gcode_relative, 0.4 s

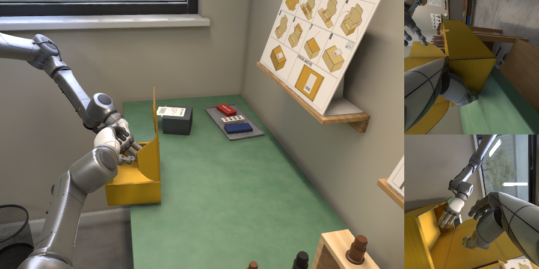R 494 16 969, 60 52 -61, -30 85 43, 54, tips 13 16 134, 25 86 135, 6 87 135, -11 88 131. L 568 188 823, 73 -8 -68, 11 99 0, 7, tips 17 -40 134, 24 -63 134, 7 -63 136, -11 -63 131. Base. Camera 446 -803 1495, 28 82 -51, 95 -30 3

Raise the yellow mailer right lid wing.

T1 G91 G1 X0.0 Y0.0 Z0.0 A0.0 B0.0 C0.0 S36.4
T1 M100 (thumb) 0.2 8.8 -0.9
T1 M100 (index) 0.0 -7.1 0.1
T1 M100 (middle) 0.0 -5.4 0.1
T1 M100 (ring) -0.8 -9.4 0.1
T2 G91 G1 X-0.3 Y0.4 Z-0.5 A0.1 B0.1 C0.0 S14.2
T2 M100 (thumb) -0.6 5.1 -0.5
T2 M100 (index) 0.0 -5.1 0.0
T2 M100 (middle) -0.2 -6.4 -0.7
T2 M100 (ring) 0.0 -6.0 0.4
